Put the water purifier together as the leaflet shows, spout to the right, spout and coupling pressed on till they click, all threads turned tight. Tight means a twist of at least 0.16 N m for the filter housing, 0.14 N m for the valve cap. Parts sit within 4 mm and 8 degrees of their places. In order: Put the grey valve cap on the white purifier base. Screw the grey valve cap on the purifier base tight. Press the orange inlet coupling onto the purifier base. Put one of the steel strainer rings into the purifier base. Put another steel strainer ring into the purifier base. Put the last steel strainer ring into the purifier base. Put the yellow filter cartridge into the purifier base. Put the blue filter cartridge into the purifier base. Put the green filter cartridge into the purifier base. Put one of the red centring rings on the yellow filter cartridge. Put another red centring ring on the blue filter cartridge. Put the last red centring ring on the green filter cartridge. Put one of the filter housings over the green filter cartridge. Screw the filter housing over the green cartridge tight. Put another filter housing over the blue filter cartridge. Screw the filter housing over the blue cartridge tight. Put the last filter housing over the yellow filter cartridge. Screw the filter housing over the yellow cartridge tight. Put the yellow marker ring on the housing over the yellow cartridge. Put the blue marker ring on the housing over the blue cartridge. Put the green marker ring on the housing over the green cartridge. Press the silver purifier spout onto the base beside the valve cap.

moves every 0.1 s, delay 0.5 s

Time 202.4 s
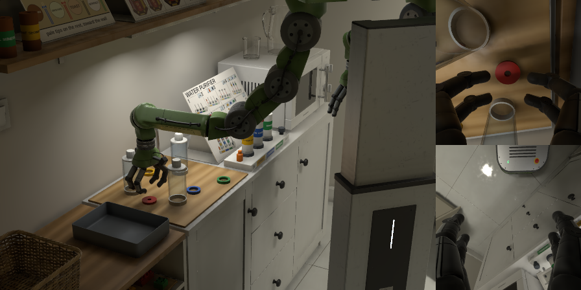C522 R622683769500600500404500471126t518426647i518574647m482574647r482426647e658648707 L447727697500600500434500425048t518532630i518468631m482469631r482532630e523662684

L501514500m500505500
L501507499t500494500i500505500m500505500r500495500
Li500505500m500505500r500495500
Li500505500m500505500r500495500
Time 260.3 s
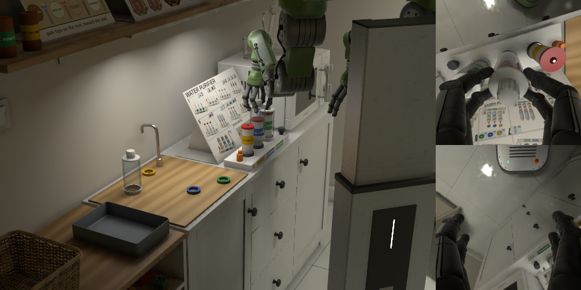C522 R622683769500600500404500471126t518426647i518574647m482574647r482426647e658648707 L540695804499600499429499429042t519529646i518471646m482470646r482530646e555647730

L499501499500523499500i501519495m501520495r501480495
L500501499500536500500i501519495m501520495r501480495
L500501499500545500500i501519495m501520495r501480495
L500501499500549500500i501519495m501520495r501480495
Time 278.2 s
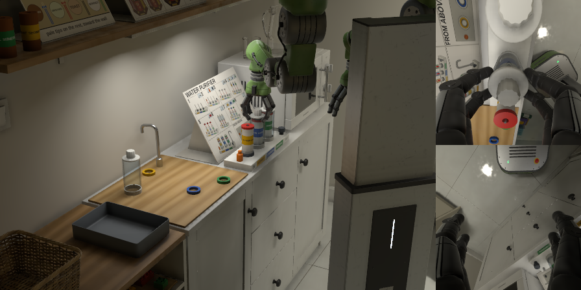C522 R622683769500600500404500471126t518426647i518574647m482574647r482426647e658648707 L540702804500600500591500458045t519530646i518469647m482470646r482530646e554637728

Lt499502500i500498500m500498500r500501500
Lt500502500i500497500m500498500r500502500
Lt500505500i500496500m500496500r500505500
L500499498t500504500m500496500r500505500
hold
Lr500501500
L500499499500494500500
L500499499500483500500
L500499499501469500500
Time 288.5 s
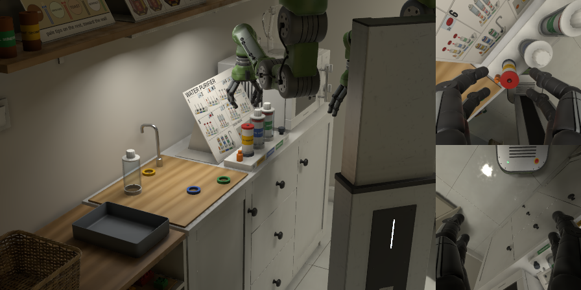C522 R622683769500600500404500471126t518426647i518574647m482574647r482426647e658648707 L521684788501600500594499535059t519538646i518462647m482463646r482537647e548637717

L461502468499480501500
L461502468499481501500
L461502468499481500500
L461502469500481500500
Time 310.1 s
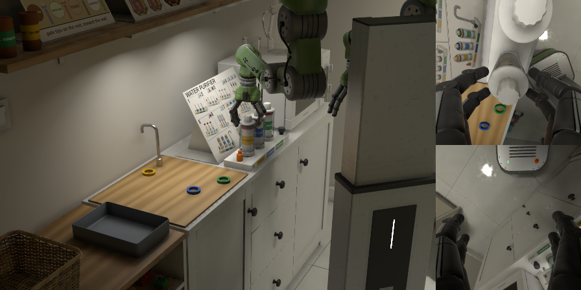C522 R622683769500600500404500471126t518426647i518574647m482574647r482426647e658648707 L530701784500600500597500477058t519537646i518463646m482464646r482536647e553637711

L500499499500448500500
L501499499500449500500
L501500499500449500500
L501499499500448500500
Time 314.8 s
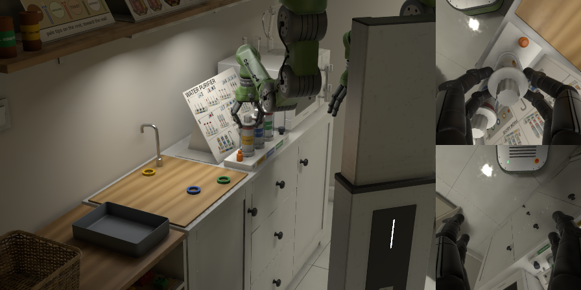C522 R622683769500600500404500471126t518426647i518574647m482574647r482426647e658648707 L530702784500600500402500517043t519529646i518470646m482470646r482529646e553652712

L500499498500552500500
L500499498500551501500
L500499498501551500500
L500499498500551500500
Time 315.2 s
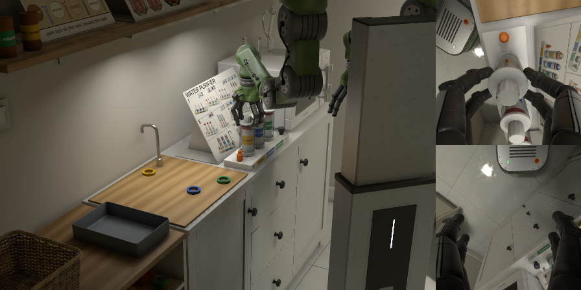C522 R622683769500600500404500471126t518426647i518574647m482574647r482426647e658648707 L530702784500600500434500575043t519529646i518470646m482470646r482529646e553649711

L500499498500551500500
L500499498500552500500
L500499498500552500500
L500499498500551500500
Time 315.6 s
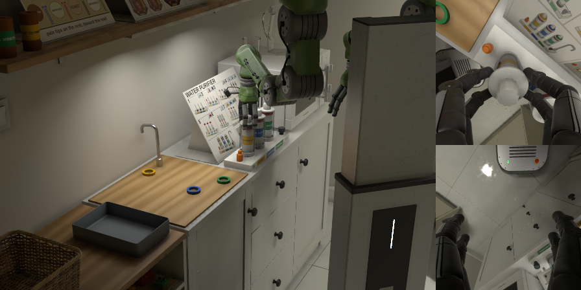C522 R622683769500600500404500471126t518426647i518574647m482574647r482426647e658648707 L530702784500600500505500600043t519529646i518470646m482470646r482529646e553647711

L500499498501552500500
L499499498501552500500
L500499498500550500500
L500499498500542500500
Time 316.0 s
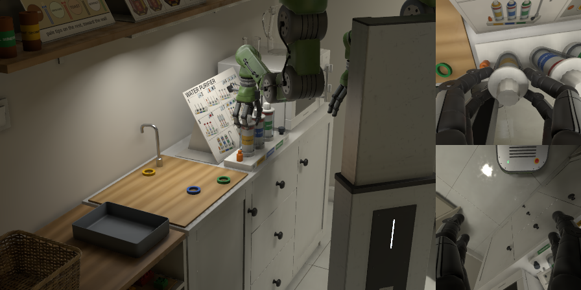C522 R622683769500600500404500471126t518426647i518574647m482574647r482426647e658648707 L530702784500600500573500569043t519529646i518470646m482471646r482529646e553644711

L500499499500531500500
L500499499500517500500
hold
hold
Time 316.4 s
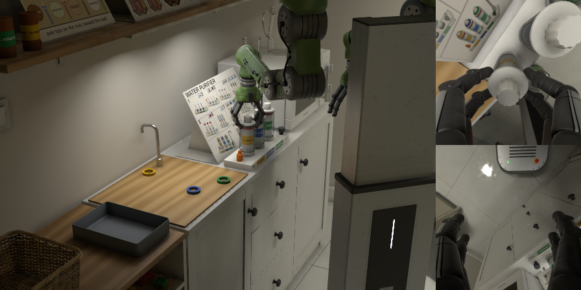C522 R622683769500600500404500471126t518426647i518574647m482574647r482426647e658648707 L530702784500600500600500491043t519529646i518470646m482470646r482529646e553641710

Lt500491498i500515497m500515496r500485496
Lt500497499i500505499m500505499r500495499
Lt500501500i500499500m500499500r500501500
Lt500501500i500499500m500499500r500501500
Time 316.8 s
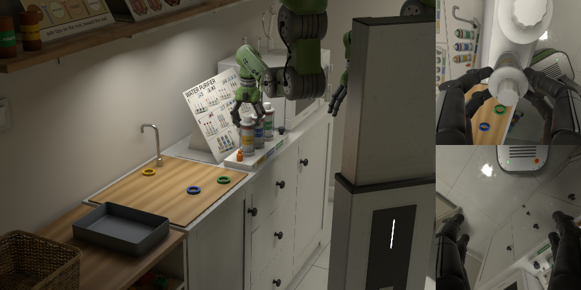C522 R622683769500600500404500471126t518426647i518574647m482574647r482426647e658648707 L530702784500600500595500470043t519529646i518470646m482470646r482529646e553640711

Lt500501500i500498500m500498500r500501500
Lt500502500i500498500m500498500r500502500
Lt500505500i500495500m500494500r500506500
Lt499506500i500494500m500495500r500506500
Lt499504500i500497500r500504500
hold
L500499499500498500500
L500499499500488500500
L500499499500476500500
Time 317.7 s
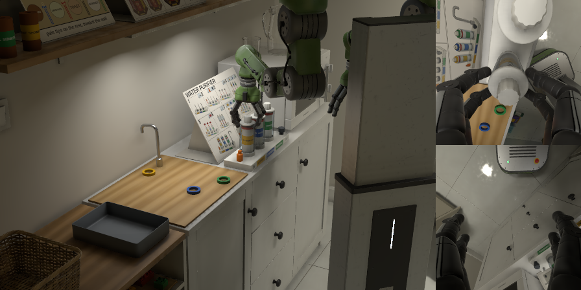C522 R622683769500600500404500471126t518426647i518574647m482574647r482426647e658648707 L530702784500600500595500470053t519534646i518465646m482465646r482534646e553640711

L500499499500463500500
L500499499500453501500
L501500499500449501500
L501500499500449500500
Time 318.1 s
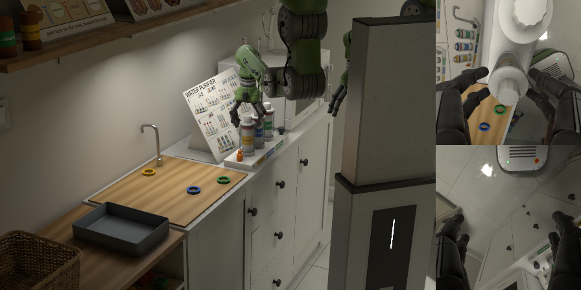C522 R622683769500600500404500471126t518426647i518574647m482574647r482426647e658648707 L530702784500600500596500474058t518537646i518463646m482463646r482537646e553640711

L500499499500448500500
L500499499500448500500
L501499499501448500500
L500499499500448500500
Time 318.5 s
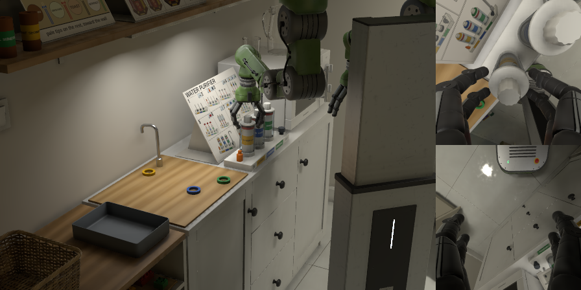C522 R622683769500600500404500471126t518426647i518574647m482574647r482426647e658648707 L530702784500600500595500532058t518537646i518463646m482463646r482537646e553643711

L500499499500448500500
L500500499500448500500
L501500499500448500500
L501499499500448500500
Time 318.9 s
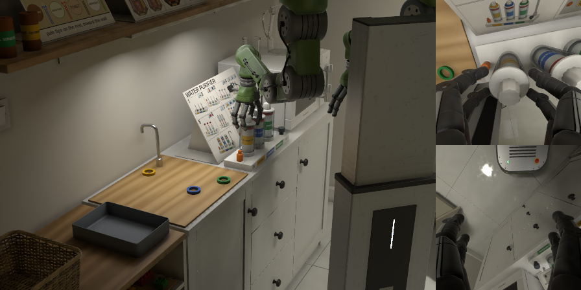C522 R622683769500600500404500471126t518426647i518574647m482574647r482426647e658648707 L530702784500600500546500589058t518537646i518463646m482463646r482537646e553646711

L501499499500448500500
L500499499500448500500
L500499499500449500500
L500500499500448500500
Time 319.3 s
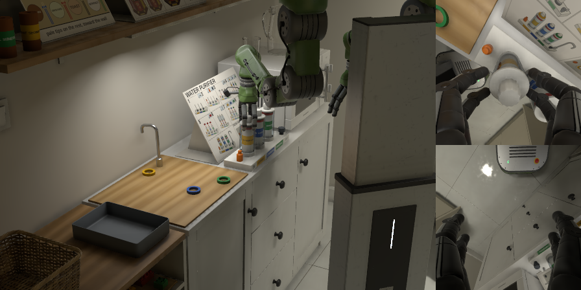C522 R622683769500600500404500471126t518426647i518574647m482574647r482426647e658648707 L530702784500600500461500592058t518537646i518463646m482463646r482537646e553649711

L501500499500448500500
L500499500500448500500
L501499499500448500500
L500499499500448500500
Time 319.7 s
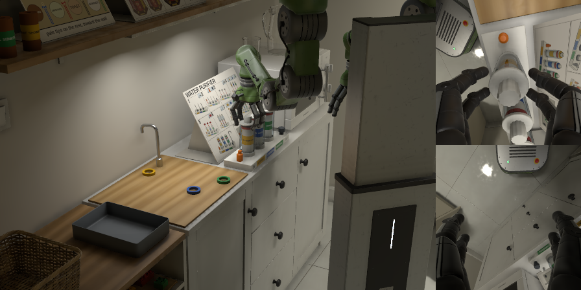C522 R622683769500600500404500471126t518426647i518574647m482574647r482426647e658648707 L530702784500600500408500539058t518537646i518463646m482463646r482537646e553652711

L500500499500448499500
L500499499500448500500
L500499499500448500500
L501499499500448500500
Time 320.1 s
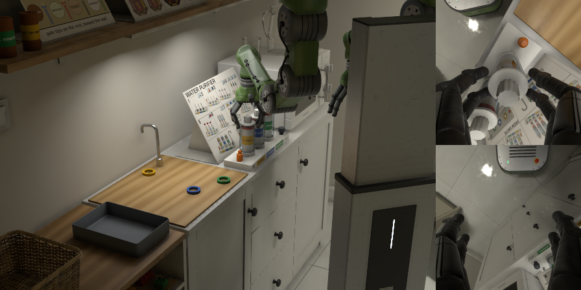C522 R622683769500600500404500471126t518426647i518574647m482574647r482426647e658648707 L530702784500600500407500463058t518537646i518463646m482463646r482537646e553654712

L501499499500448500500
L500499499500450500500t500498500i500503500m500503500r500497500
L500499500501458500500t500495500i500505500m500505500r500495500
L500500499501469500500
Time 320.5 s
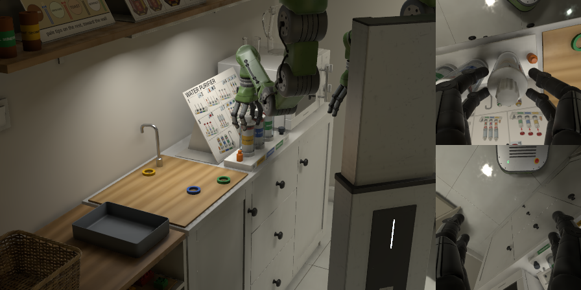C522 R622683769500600500404500471126t518426647i518574647m482574647r482426647e658648707 L530702784500600500451500413058t518537646i518463646m482463646r482537646e553657712

L501499499500483500500t500496500i500505500m500505500r500495500
L501499499500494500500t500496500i500505500m500505500r500495500
Lt500496500i500499500m500505500r500495500
Lt500499500i500501500m500501500r500499500
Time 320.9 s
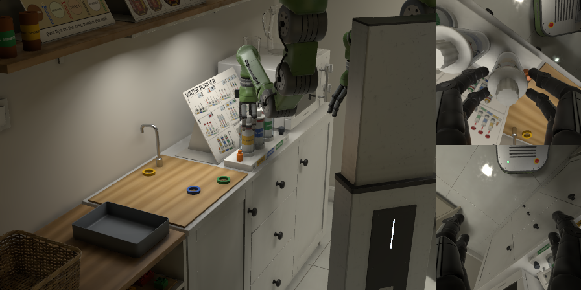C522 R622683769500600500404500471126t518426647i518574647m482574647r482426647e658648707 L530702784500600500530500405054t518535646i518465646m482465646r482535646e553658713

Lt500495499i500509498m500509498r500491498
Lt500489498i500518496m500517496r500484496
L500500499t500486496i500522494m500522494r500480494
hold
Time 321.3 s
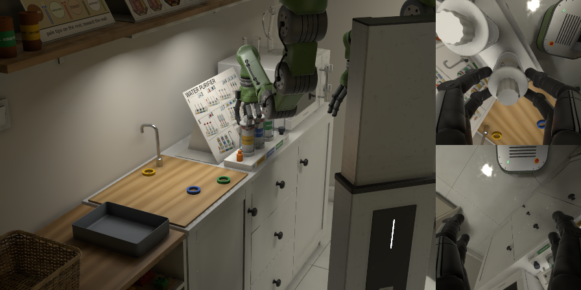C522 R622683769500600500404500471126t518426647i518574647m482574647r482426647e658648707 L530702784500600500545500411048t518531647i518467647m482469647r482531647e553659713

L500499498500502500500m500520494
L500499498500512500500
L500499499500524500500
L500499499500537500500
L500499499500546500500
L500499498500551500500
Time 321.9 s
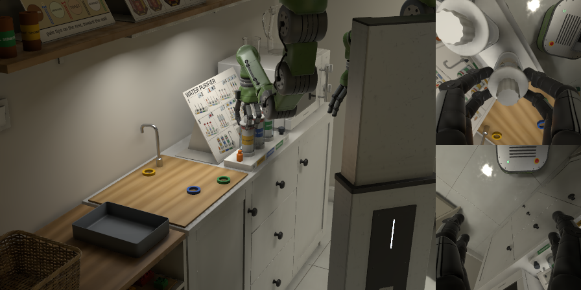C522 R622683769500600500404500471126t518426647i518574647m482574647r482426647e658648707 L530702784500600500544500410043t519529646i518470646m482471646r482529646e553659713

L500499498500552500500
L501499499500551500500
L501499498500551501500
L501499498500552500500
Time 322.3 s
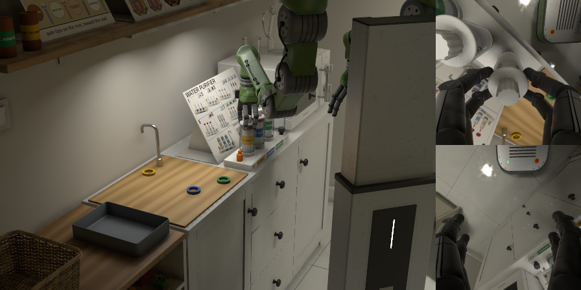C522 R622683769500600500404500471126t518426647i518574647m482574647r482426647e658648707 L530702784500600500504500400043t519529646i518470646m482471646r482529646e553658713

L500499498500552500500
L500499498500551500500
L501499498500551500500
L500499498500551500500
